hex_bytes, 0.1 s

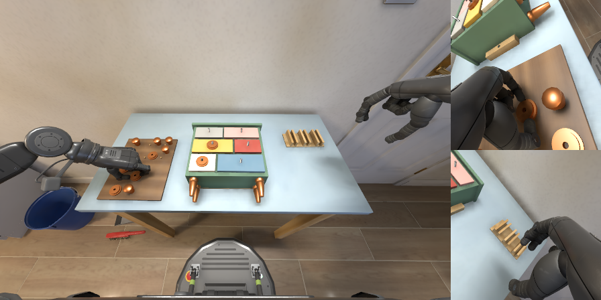R 344 239 248, 0 100 0, -33 0 94, 55, tips 15 12 125, 24 81 125, 6 82 125, -10 40 66, -22 39 59. L -298 459 235, 0 100 0, -97 0 -25, 17, tips 17 -24 107, 17 -68 108, 7 -45 63, -10 -42 57, -22 -42 52. Base. Head 0 46. Camera 469, 0 80 60, 100 0 0

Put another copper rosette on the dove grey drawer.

8008008008008008006E28008008008008008008008008008008008008008008008017F5786800800800FA48008008008008008008008008008027ED7F27F87F77EC800800800800800
